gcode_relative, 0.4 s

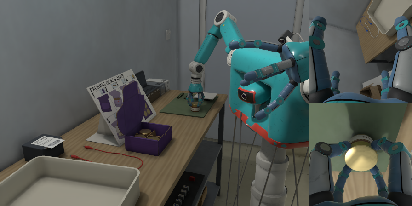R 161 -555 52, 1 0 -100, -22 98 -1, 48, tips 0 -30 123, 32 0 123, 0 31 123, -30 0 123. L 367 432 448, 89 -27 -37, -39 -86 -32, 126, tips 0 73 123, 73 0 123, 0 -73 123, -73 0 123. Base. Camera 629 925 584, -14 -94 -32, -99 16 -3

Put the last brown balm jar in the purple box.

T1 G91 G1 X19.2 Y14.7 Z48.4 A2.4 B1.2 C0.0 S33.9
